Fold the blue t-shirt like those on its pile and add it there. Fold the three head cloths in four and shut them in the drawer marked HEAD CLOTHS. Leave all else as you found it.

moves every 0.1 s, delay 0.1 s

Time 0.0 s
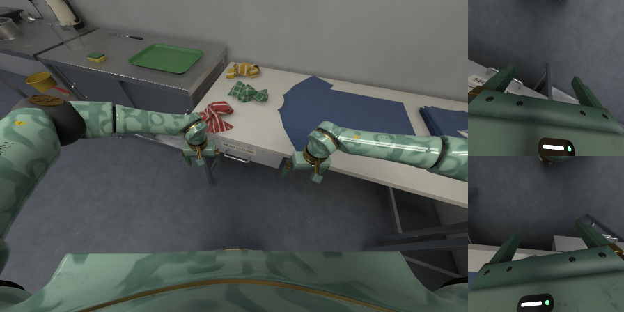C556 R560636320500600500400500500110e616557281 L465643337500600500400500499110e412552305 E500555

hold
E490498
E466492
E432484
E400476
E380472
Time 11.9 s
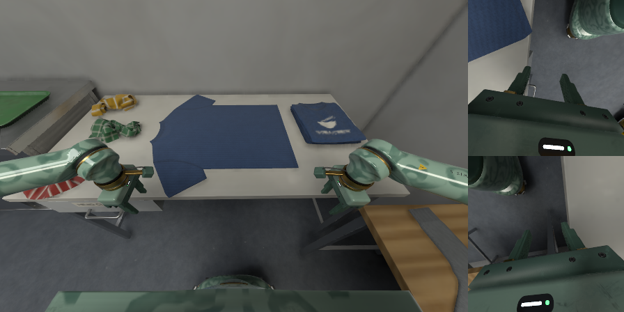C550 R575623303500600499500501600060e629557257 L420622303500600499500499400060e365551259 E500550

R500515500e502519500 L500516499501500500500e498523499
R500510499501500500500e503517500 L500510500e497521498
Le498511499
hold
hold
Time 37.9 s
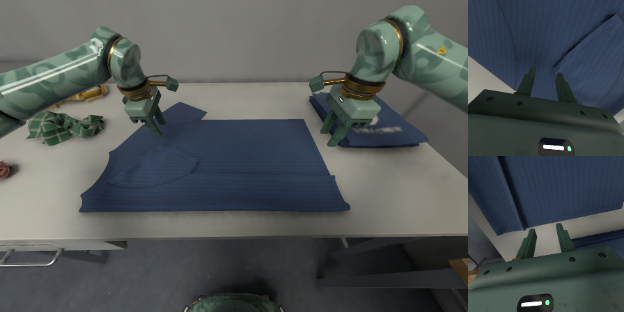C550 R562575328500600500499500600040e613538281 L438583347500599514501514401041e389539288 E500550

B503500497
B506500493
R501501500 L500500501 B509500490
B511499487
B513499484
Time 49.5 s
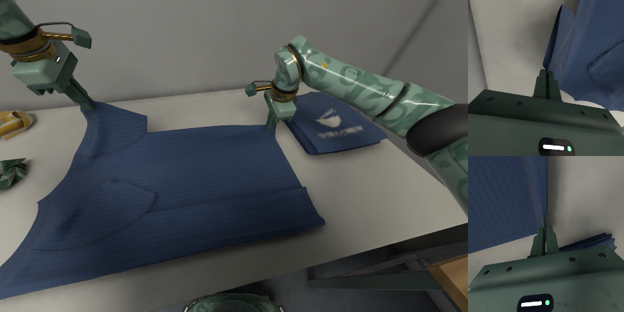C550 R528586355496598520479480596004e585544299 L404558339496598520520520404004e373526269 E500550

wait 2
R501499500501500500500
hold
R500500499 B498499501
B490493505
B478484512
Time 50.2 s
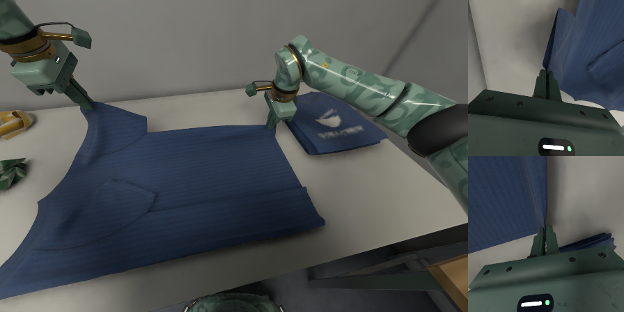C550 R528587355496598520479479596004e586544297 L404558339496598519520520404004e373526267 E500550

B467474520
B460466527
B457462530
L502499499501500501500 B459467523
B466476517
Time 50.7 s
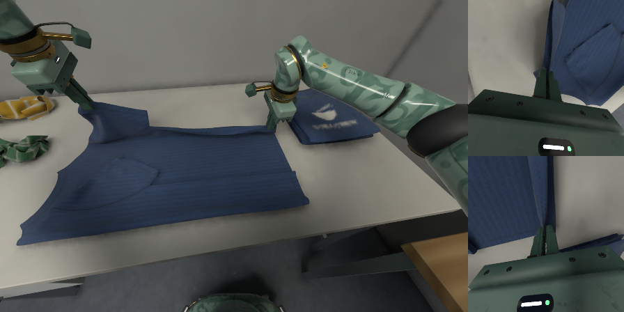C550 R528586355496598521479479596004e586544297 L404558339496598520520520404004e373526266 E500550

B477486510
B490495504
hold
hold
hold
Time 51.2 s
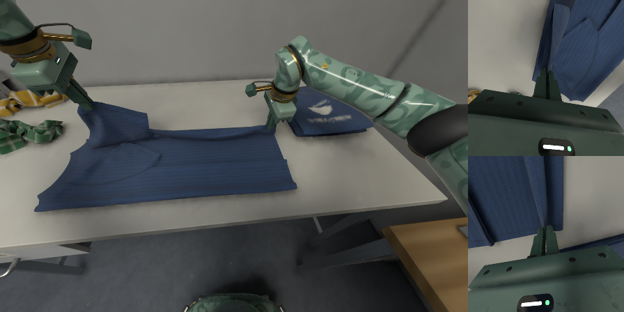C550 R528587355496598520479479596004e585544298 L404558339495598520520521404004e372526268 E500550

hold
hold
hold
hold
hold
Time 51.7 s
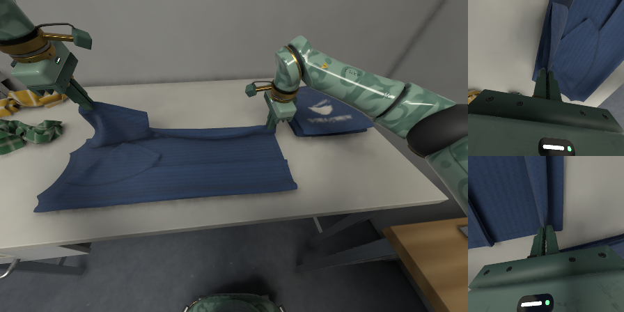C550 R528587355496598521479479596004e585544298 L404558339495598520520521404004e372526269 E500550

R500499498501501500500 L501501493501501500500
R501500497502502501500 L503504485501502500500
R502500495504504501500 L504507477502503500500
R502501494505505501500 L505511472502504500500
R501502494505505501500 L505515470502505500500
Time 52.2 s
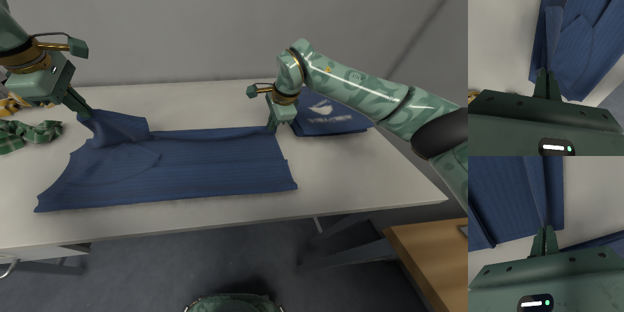C550 R529587354496597526484474595004e588545297 L405561331496597523516524404004e368529262 E500550

R502503495505505501500 L505517470502505500500
R501503495505504501500 L505519472502504500500
R501504495505502501500e507502496 L504521474502503500500
R501504496504501500500e508499496 L503523476502501500500
R501504496504500500500e507500497 L502525478502500500500
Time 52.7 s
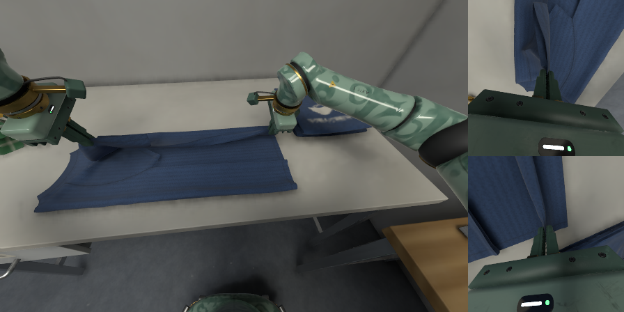C550 R529589351496594534490466593004e592547295 L408572317497596528510528405004e362534249 E500550

R501506497505500501500e507504496 L502527480502500500500
R500506497505500501500 L502529483502500500500
R500506496504500501500 L501530486
R500507497504500500500e505502497 L501531488
R501507498503500500500e504499498 L501525492
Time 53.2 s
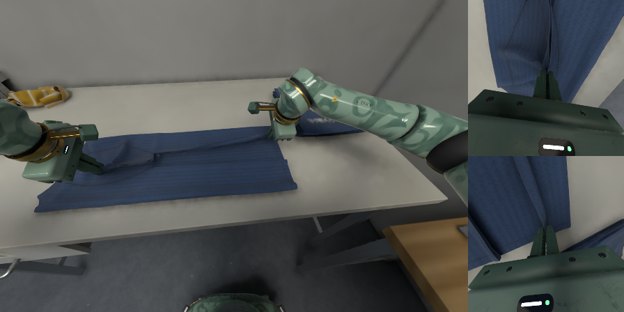C550 R530593350496591541491458590004e595549293 L409588308497595530510530405004e360538240 E500550

R500504499503500500500e503498499 L500518495501500500500
R500502499e502499499 L500509498
L500503499
hold
hold
hold
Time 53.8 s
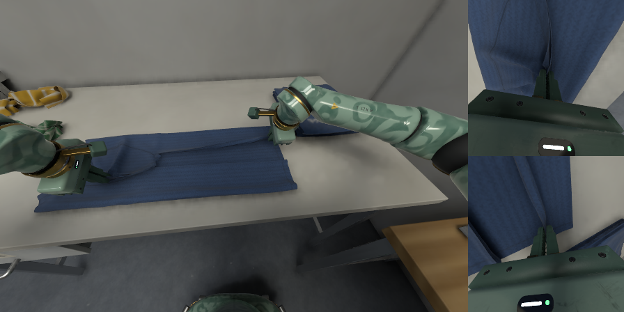C550 R530594350496590544491456589004e596549293 L409593307497595531510531405004e360539239 E500550

hold
L500499499
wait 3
R501498495497500500536 L500499494497500499537
R502497489493500500500 L501499489494500499500
R503496483489500499500 L503499482490500499500
R503498480487500498500 L504500478488501499500
R502500478487500499500 L504501475487501499500
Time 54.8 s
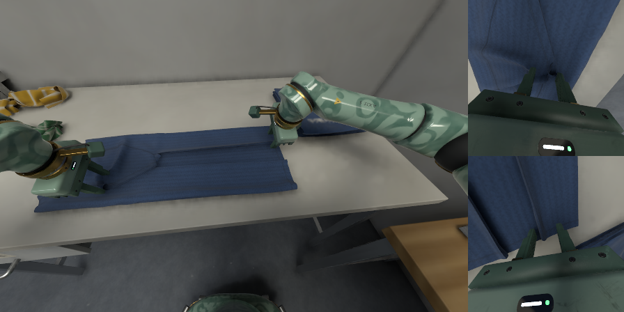C550 R530593345496594533490467594040e596546293 L409593302498598520510521403041e360539239 E500550

R502500478488500499500 L503501475487500499500
R502498479489500499500 L500499479488500498500
R500496479489500498500 L495497484489500498500
R499491481491500499500 L492492489492500499500
R498485485493500499500 L491487493495500500500
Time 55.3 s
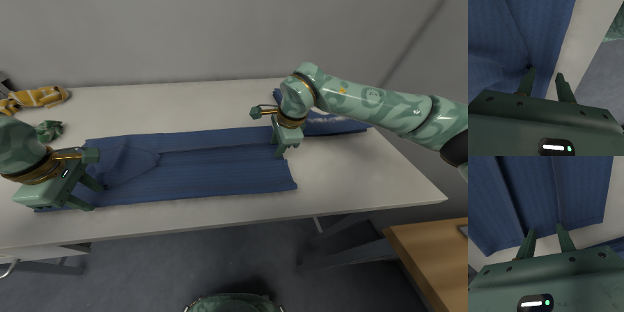C550 R531592333499599512490488599040e596543294 L409593291501600499510499400041e359538238 E500550

R498481488495500499500 L492483496496500500500
R498479490496500499500 L492482497497500500500
R498479492496500500500 L492482498498500500500
R498478493496500500500 L493481499498500500500
R497478495497500500500 L493480499498500500500
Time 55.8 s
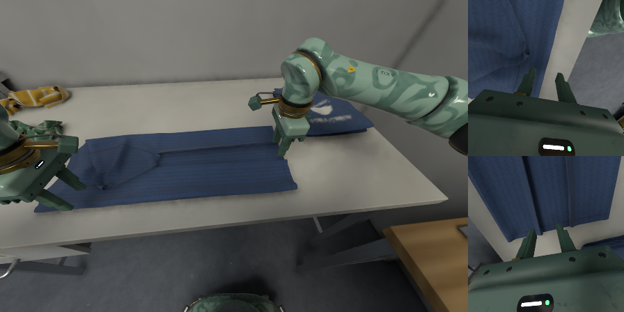C550 R530582328499600504490496599040e594536295 L404584289501600494510494401041e359537237 E500550

R497479496498500500500 L493481500
R498482497498500500500 L495485500499500500500
R499487498 L497489500
R499493499 L498494500499500501500
hold
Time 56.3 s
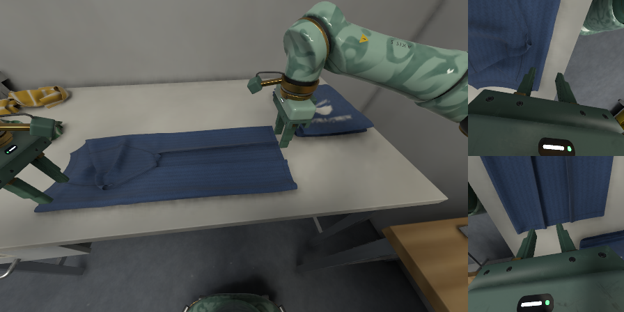C550 R529573326499600500490499599040e593531295 L402576289502600492510492401041e359536237 E500550

hold
hold
B500501497
B502507487
B505515472
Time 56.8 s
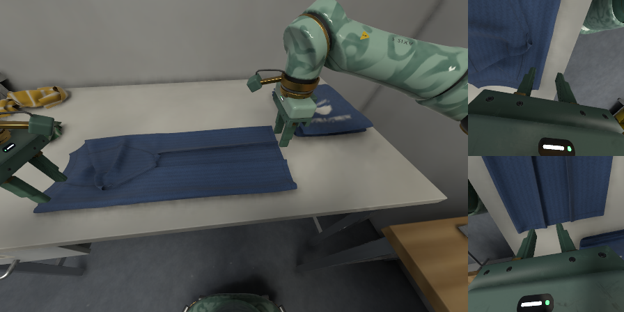C550 R529573326499600501490499599040e592531295 L401575289501600491510491401041e359536238 E500550

B507523457
B509529446
B511534437
B513537430
B514539426
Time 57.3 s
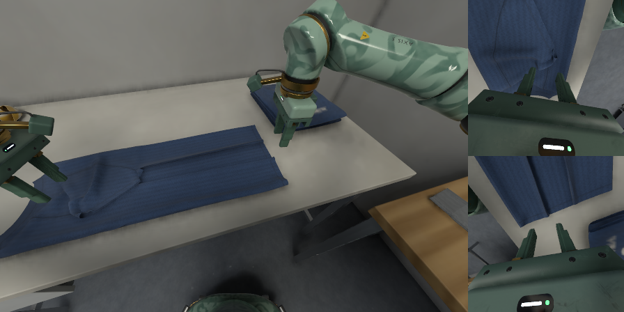C550 R529573326499600501490499599040e593531295 L402576289501600491510491401041e359536238 E500550

B514538427
B513536431
B511533439
B509528449
B507521461
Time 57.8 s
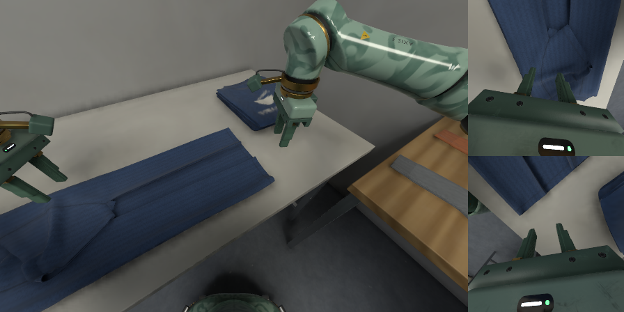C550 R529573326499600500490500599040e593531295 L402576289501600491510491401041e360536238 E500550

B504513475
hold
hold
hold
hold
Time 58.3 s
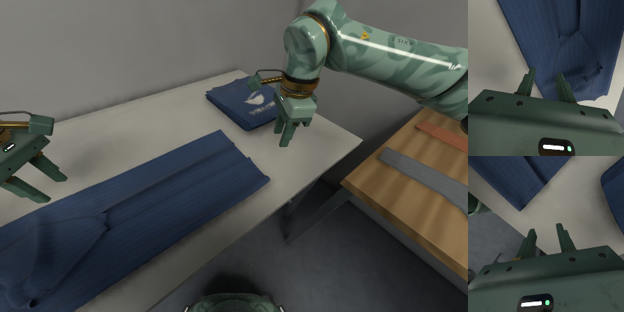C550 R529573326499600500490499599040e593531295 L402576289501600491510491401041e359536238 E500550

hold
hold
R500499499500502500505 L502499502500496500505
R500500499500504500500 L505498506500492500500
R500500499500505500500 L509498510501488501500
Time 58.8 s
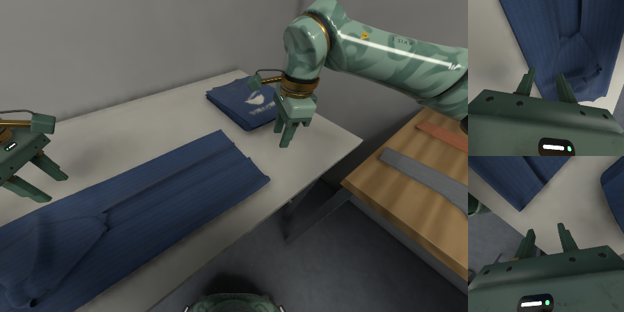C550 R529573326499600500493500600045e593531295 L403575291501600491516491402046e360536239 E500550

R500500499500507500500 L512497513501485501500
R499499498500508500500 L514497515501483501500
R499500498500508500500 L515498515501483501500
R499500498500508500500 L516498515501483501500
R499500497500508500500 L517497515501483500500
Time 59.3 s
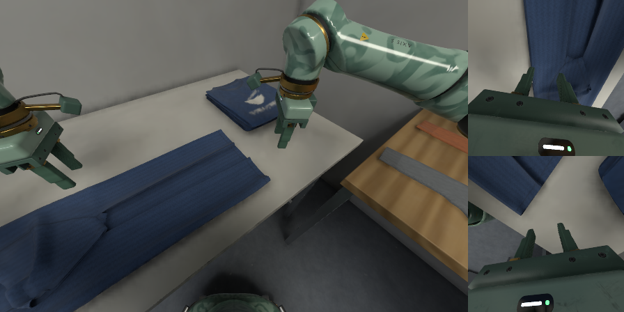C550 R528573326499600500507500600045e593532295 L410574299501600493544493411046e362536250 E500550

R499500497500507500500 L518498516501483500500
R498500497500507500500 L519499516501483501500
R498500497500508500500 L520498516501483501500
R498500497500508500500 L520498516501483501500
R498500496500508500500 L521499517501483500500
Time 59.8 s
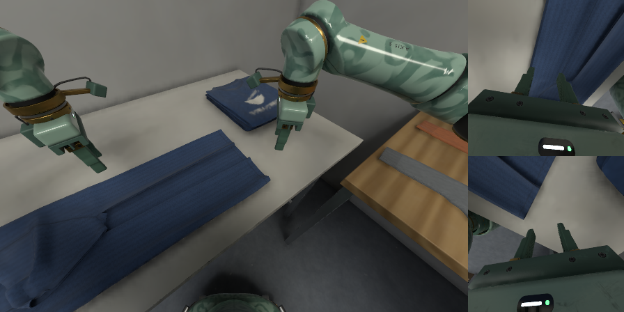C550 R527574324500600500521500598045e592533296 L420573307502600495571495429046e368537263 E500550

R498500496500508500500 L522499517501484500500
R498501496500508500500 L522499518501484501500
R498501496500507500500 L523499518501483501500
R497501495500507500500 L524499518501483501500
R497500495500508500500 L524499517501483501500
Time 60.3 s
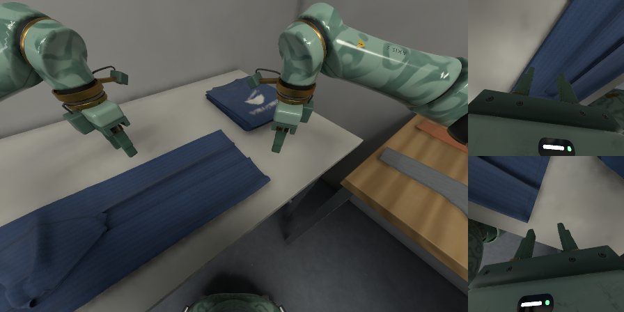C550 R526574322500600501535500594045e592534296 L432573317502600496589497455046e377538276 E500550

R497500495499508500500 L525499518501483501500
R497501495499508500500 L525499518502483500500
R497501495500508500500 L526500519502483501500
R497501495500508500500 L526500519501483501500
R497501495500507500500 L526499519501483501500
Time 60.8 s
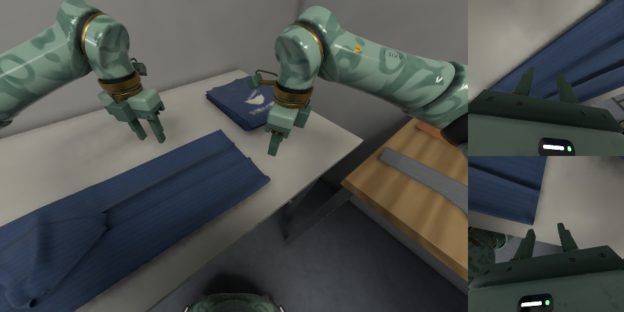C550 R524575320500600500549500587045e591536296 L446573328501600498599499485046e390539288 E500550

R497502495500507500500 L526499519501483501500e525495517
R497501495500508500500 L527499519501483501500e526494516
R497501495500509500500 L528500520501484501500e529496516
R496503495499510501500 L532503521501484501500e533495516
R494505495499510501500 L535505523501484501500e539496516
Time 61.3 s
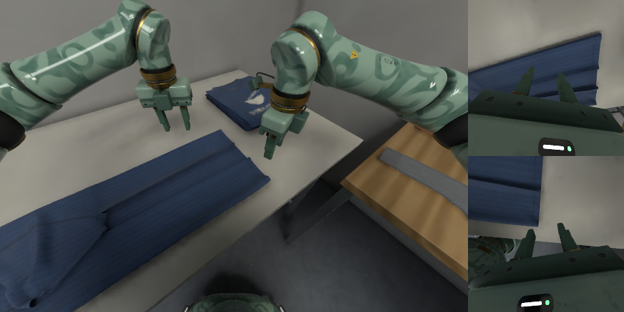C550 R522576318499600499562501579045e590538297 L461574339499600499599501517046e406536297 E500550

R493507494499510501500 L537508523500484501500
R493508494499510501500 L537511521500485501500
R492510494499510501500e495516502 L536515520500485502500e545501510
R492512494499510501500 L534517520500484502500e545501507
R492518494498510502500 L529521517500485502500
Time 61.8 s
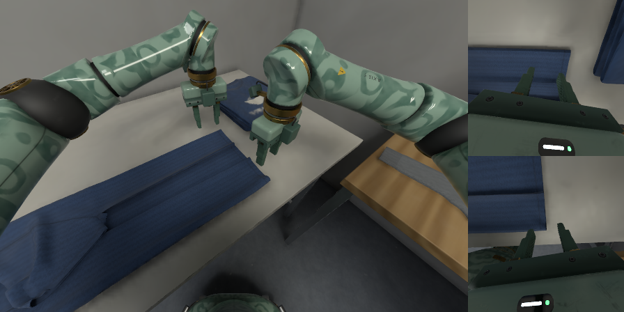C550 R518581315497600498576504565045e587545298 L480580350496600497589505545046e430536304 E500550

R492522495498509502500 L522525513501487502500
R494523495499506501500 L513526508501491501500
R496521496499504501500 L506522504500496501500
R498513498 L502512501
L501504500501500500500
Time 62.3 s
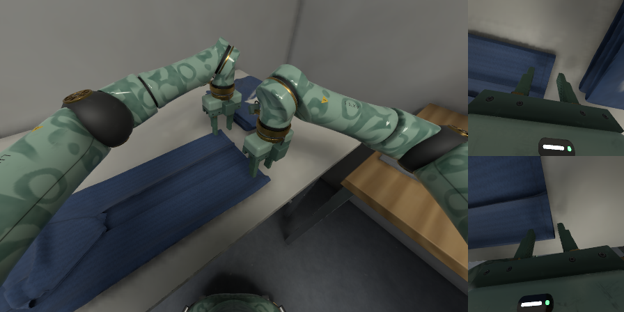C550 R516592313494600495582507557045e586554297 L487592354494600495582508557046e442542303 E500550

hold
hold
hold
hold
R499503498 L498503498
R498510498 L495510497
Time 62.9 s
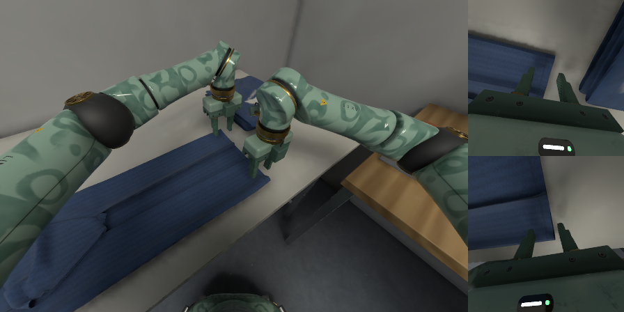C550 R516592313494600496582507557045e586554297 L486592354494600496582507557046e441542304 E500550

R498513498 L495513497
R499511498 L497511498
R499507499 L499507498
R500504499 L500505498
R500503499 L500503499
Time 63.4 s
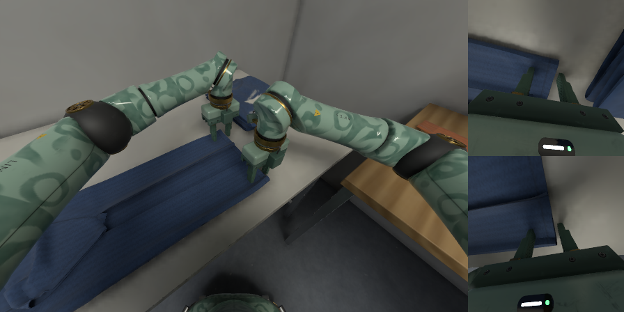C550 R515598313494600496582507557045e586557296 L485598354494600496582507557046e438546303 E500550

R500503499 L500503499
R500503500
hold
L500502500
R500502499500500500500
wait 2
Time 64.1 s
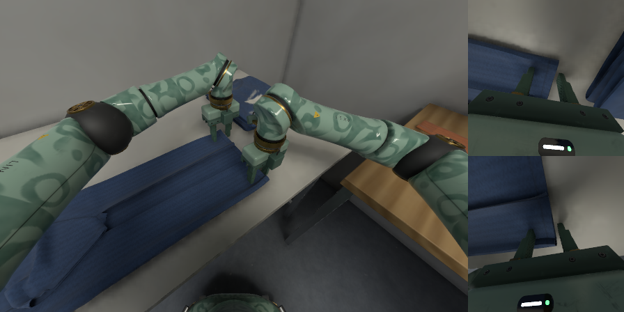C550 R515598313494600496582507557045e586558296 L485598354494600496582507557046e439546304 E500550

R500502499500500500497 L500503499500500500497
L500502499
R500502500500500500497 L500502500500500500497
hold
R500502500499500500497 L500502500500500499497
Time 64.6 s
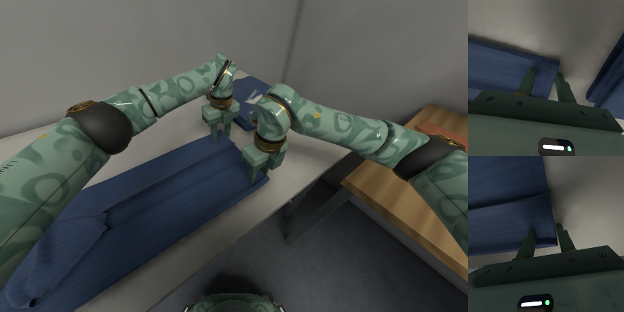C550 R515598313494600497582507557040e586558296 L485598354494600496582508557040e439546304 E500550

hold
R500503500500500499497 L500503500500500500497
hold
R500502500500500500497 L501502500500500500497
hold
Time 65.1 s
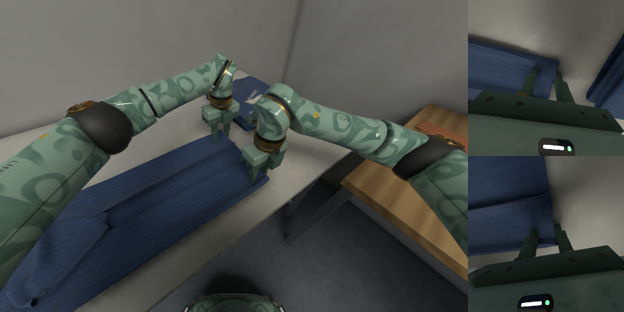C550 R515598313494600496582508557032e586558296 L485598354494600496582508557032e439546304 E500550

R501503500500500499497 L501503500500500499497
L500503500
R501502500500500499497 L500503500500500500497
hold
R501503500501500500497 L501502501500500500497
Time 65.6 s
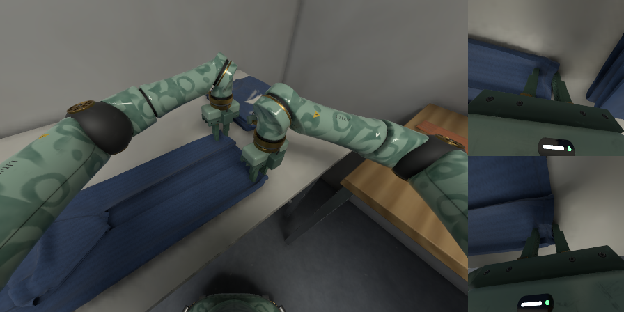C550 R515598313494600496582507557027e586558296 L485598354493600496582508557028e439546304 E500550

hold
R501503501500500499497 L500503500501500499497
hold
R501503500500500499497 L500503500500500500497
R501503500
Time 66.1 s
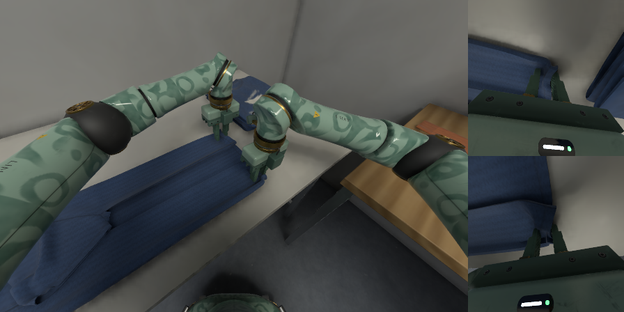C550 R515598313494600496582507557020e586558296 L485598354494600496582507557021e439546304 E500550

R501503500500500500497 L500503501500500500497
hold
R501503500500500499497 L500503500500500500497
hold
R501503501500501499497 L501503500500500499497
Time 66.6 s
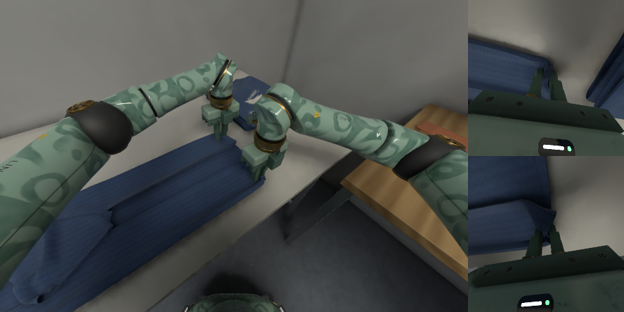C550 R515598313494600496582507557015e586557296 L485598354494600496582508557016e439546304 E500550

hold
R501502500500500500497 L500503501500500500497
R501503500
R501503500500500500497
L500502500
